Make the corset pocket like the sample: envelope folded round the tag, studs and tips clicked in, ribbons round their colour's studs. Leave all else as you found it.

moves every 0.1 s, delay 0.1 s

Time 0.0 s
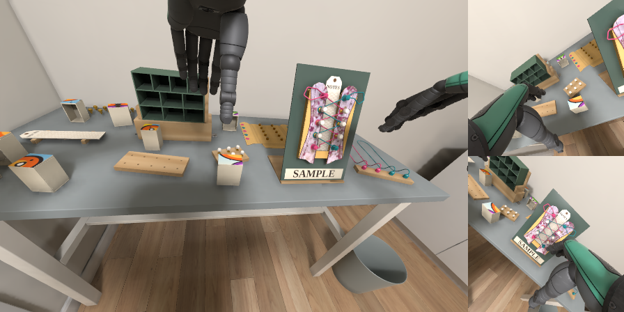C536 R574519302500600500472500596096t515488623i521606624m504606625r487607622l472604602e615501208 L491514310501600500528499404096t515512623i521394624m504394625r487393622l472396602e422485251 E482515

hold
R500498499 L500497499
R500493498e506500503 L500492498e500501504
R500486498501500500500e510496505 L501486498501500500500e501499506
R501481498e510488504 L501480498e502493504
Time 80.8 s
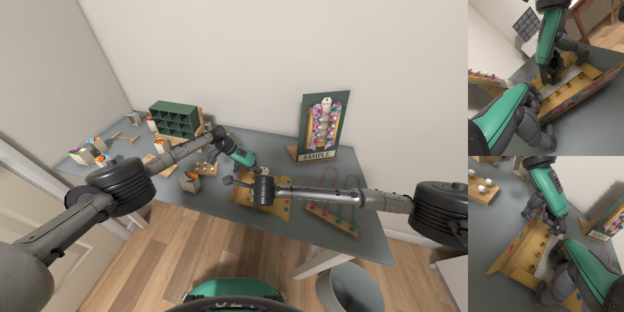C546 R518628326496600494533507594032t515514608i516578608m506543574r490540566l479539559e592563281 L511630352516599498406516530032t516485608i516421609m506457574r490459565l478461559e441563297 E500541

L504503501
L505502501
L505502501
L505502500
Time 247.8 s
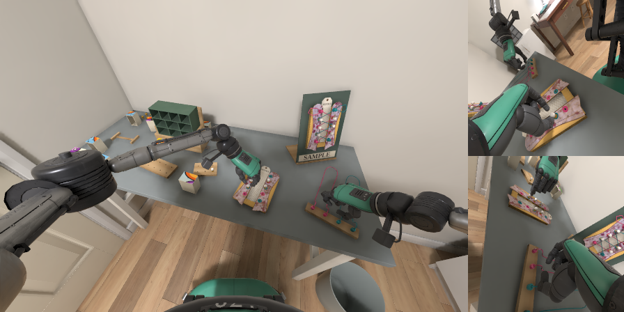C546 R577617309506599509444496583007t517531607i518563607m506543574r490540566l479539559e624528221 L509619335509599506413505549003t515466624i516440625m506456574r490460566l478461559e422557296 E500541

Lt500497500i500504500
L500502500t500497500i501505500
L500503500t500497500i501505500
L500505500t500497500i501505500e502499501
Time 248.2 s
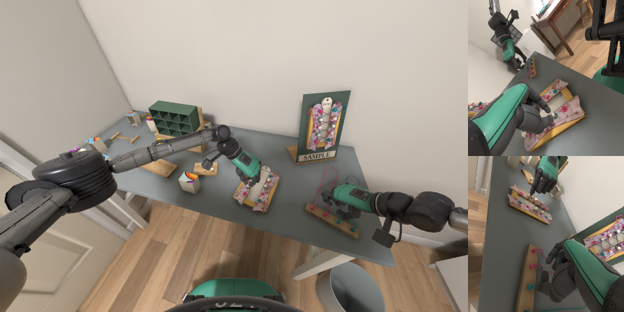C546 R577617309506599509444496583007t517531607i518563607m506543574r490540566l479539559e624528221 L509620335509599505413505549000t515463624i516446626m506456574r490460566l478461559e422558296 E500541

L500507500t500497501e502500501
L500508500500500500500t500497500
L499510500t501496498i501506498r500500499
Lt501494497i501508497m500500498r500500498l501500498
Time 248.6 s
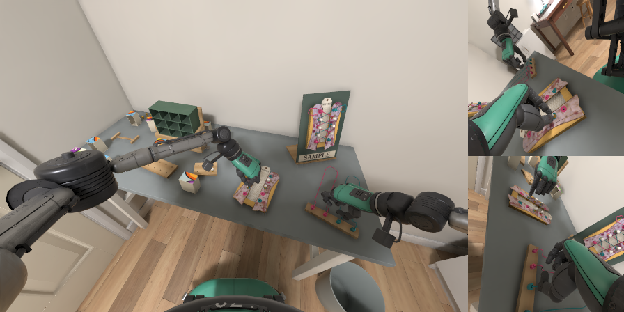C546 R577617309506599509444496583007t517531607i518563607m506543574r490540566l479539559e624528221 L510621335509599505413506549000t515462625i517449626m506456574r490460566l478461559e423558296 E500541

Lm500500497r500500497
Lm500500497r500500497l500500497
Lt501492498m500500497
Lr500500498
L498505501t501495499i501502499m501500500r499500500
L498501501t500502500i499494500m500500503r500500502l501500502
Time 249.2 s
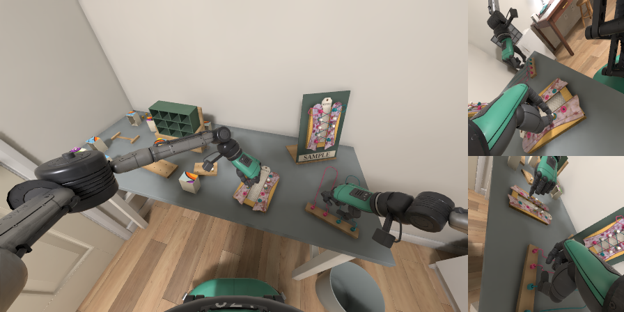C546 R577617309506599509444496583007t517531607i518563607m506543574r490540566l479539559e624528221 L510621335509599505413506549000t515462624i517450625m506456569r490460562l478461556e423558296 E500541

L499497501t500507500i498488500m500500505r500499503l500500502
L498493501t500508500i498488500r500500502l500500502
L493489504501499500500r500500502l500500502
L484489508501498499500t500502500i500497500
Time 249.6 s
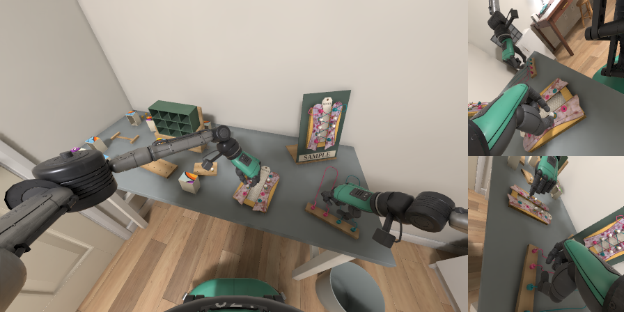C546 R577617309506599509444496583007t517531607i518563607m506543574r490540566l479539559e624528221 L509619335509599505413505549007t515469624i515438625m506456574r490459565l478461558e421556296 E500541

L469490516502497498500
L457491522503495498500e472493492
L451492526504494497500e472493491
L450493527504495497500e475495490
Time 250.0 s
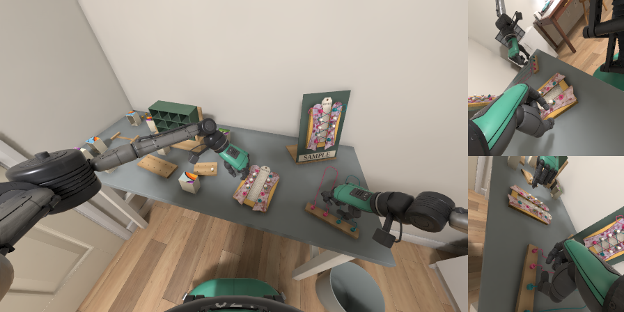C546 R577617309506599509444496583007t517531607i518563607m506543574r490540566l479539559e624528221 L495615343511599510410506544009t515470624i516437625m506456575r490459566l478461559e411554293 E500541

L452495525503495498500e479497490
L457495523503495498500e483497492
L469500517503496499500
L482506510
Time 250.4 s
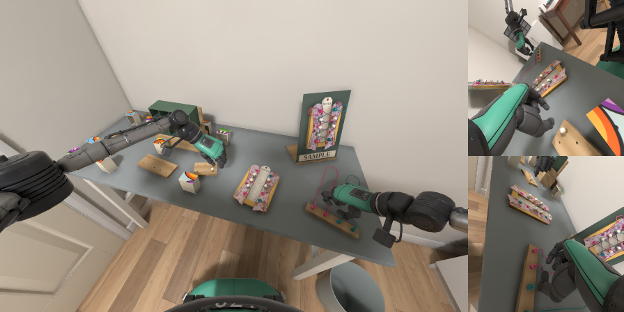C546 R577617309506599509444496583007t517531607i518563607m506543574r490540566l479539559e624528221 L475612353514598516408507537009t515470624i516437625m506456575r490459566l478461559e403553289 E500541

L493506503
L499502501500500500500
hold
hold
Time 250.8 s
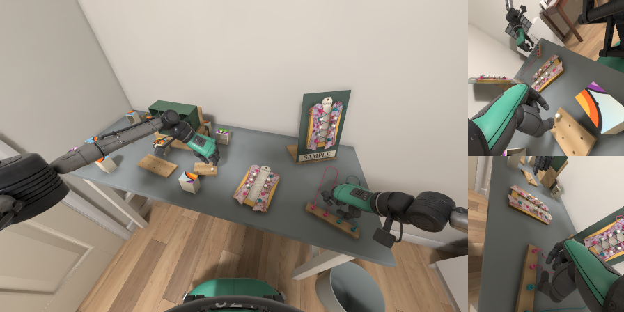C546 R577617309506599509444496583007t517531607i518563607m506543574r490540566l479539559e624528221 L472614355514598517407507537009t515470624i516437625m506456575r490459566l478461559e404553289 E500541

L500511500
L500521500
L500522500
L500514500
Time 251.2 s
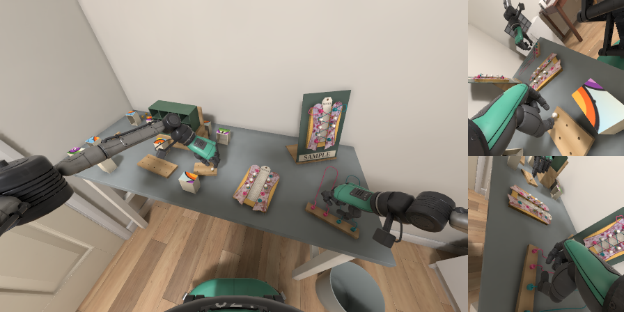C546 R577617309506599509444496583007t517531607i518563607m506543574r490540566l479539559e624528221 L472620355514598517407507537009t515470624i516437625m506456575r490459566l478461559e406556289 E500541

L500507500
L500502500
hold
hold
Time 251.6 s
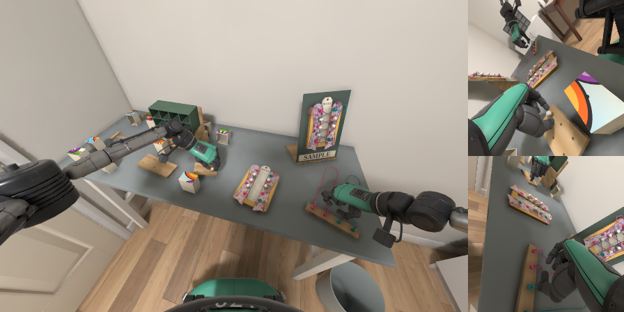C546 R577617309506599509444496583007t517531607i518563607m506543574r490540566l479539559e624528221 L473623355514598517407507537009t515470624i516437625m506456575r490459566l478461559e406557289 E500541

Lt500496500i500503500
hold
Lt500496500i500504500
Lt500496500i500504500
Li500504500
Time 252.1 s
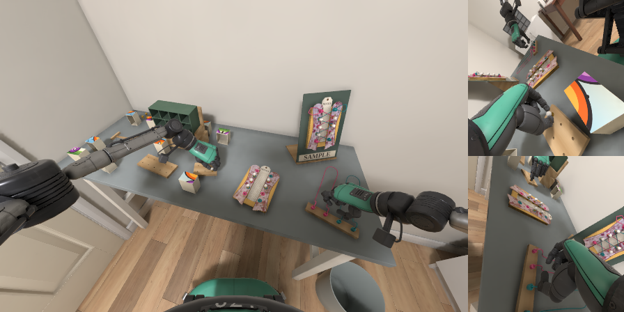C546 R577617309506599509444496583007t517531607i518563607m506543574r490540566l479539559e624528221 L472623355514598517407507537002t515465624i516441626m506456575r490459566l478461559e406557289 E500541

Lt500499500i500501500
Lt501496498i501505498m500500498r500500499l501500499
Lt501491497i502509497m500500497r500500497l501500497
Lm500500497
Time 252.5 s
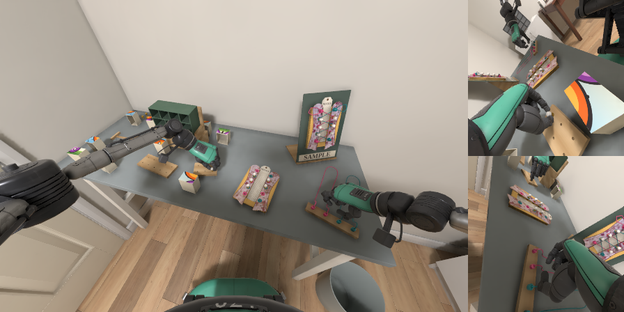C546 R577617309506599509444496583007t517531607i518563607m506543574r490540566l479539559e624528221 L472623355514598517407507537001t515465624i516442625m506456573r490459564l479461558e406557289 E500541

Lt501490497i501509497m500500497r500500497l500500497
L500495499m500500497r500500497
L500486499i501510497m500500497l500499498
L503480498m500500497r500500497l501499498
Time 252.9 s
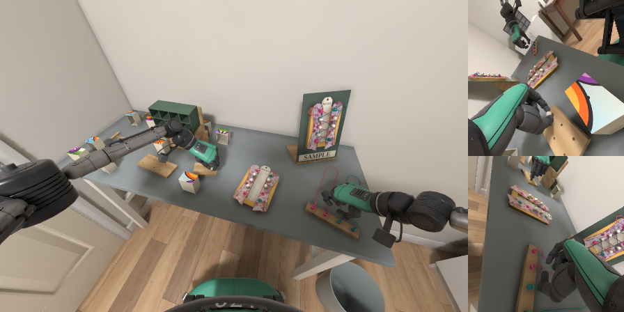C546 R577617309506599509444496583007t517531607i518563607m506543574r490540566l479539559e624528221 L472620355514598517407507537000t515464624i516442625m506456569r490460561l479460555e405556289 E500541

L509479495
L522484488500502500500m500500497r500499497l500499498e499492502
L538490479500503500500e504495504
L549496473500504500500m500500497l500499498e510500506
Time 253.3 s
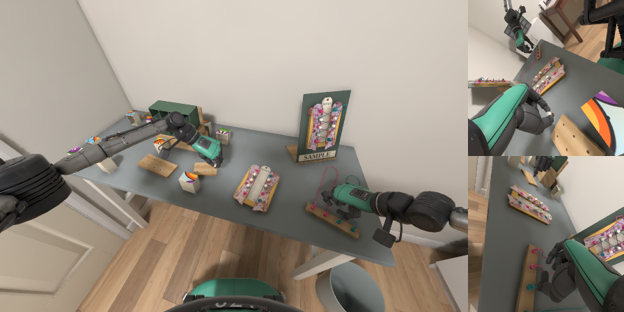C546 R577617309506599509444496583007t517531607i518563607m506543574r490540566l479539559e624528221 L482614350514598517408506539000t515464624i516442625m506456566r491459558l479459552e405554290 E500541

L553499471500504500500m500500497r499499499l500499498e515503507
L554500471500504499500e519504508
L553501471500504499500e522504509
L551504471500504500500m500499499r500499499e525505509
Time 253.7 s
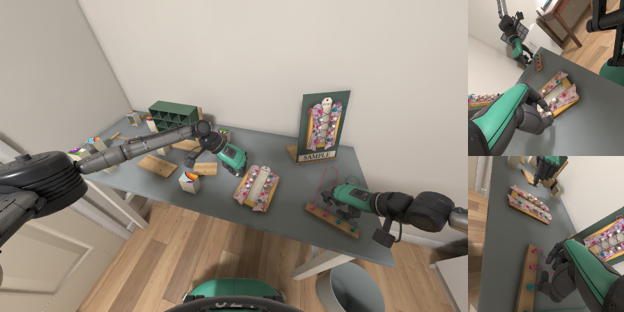C546 R577617309506599509444496583007t517531607i518563607m506543574r490540566l479539559e624528221 L504614337515598516411507544000t515464624i516442625m507456563r490458557l478458551e413555293 E500541

L549506473500504500500e527506509
L540510478e524507506
L525515486500502500500
L512513494t501489497i502510496
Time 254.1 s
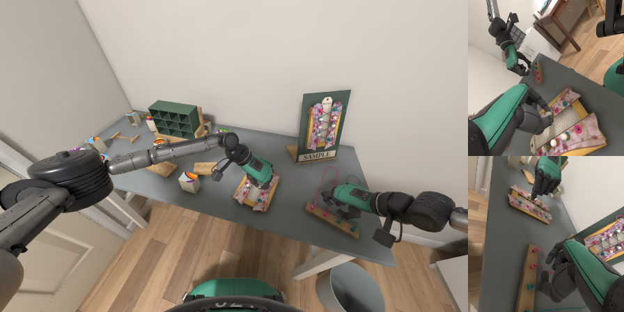C546 R577617309506599509444496583007t517531607i518563607m506543574r490540566l479539559e623528221 L521618328515598515413506548001t515464624i516442625m507455562r490457556l478458550e423558296 E500541

L504507497
L500502499500500499500
hold
hold
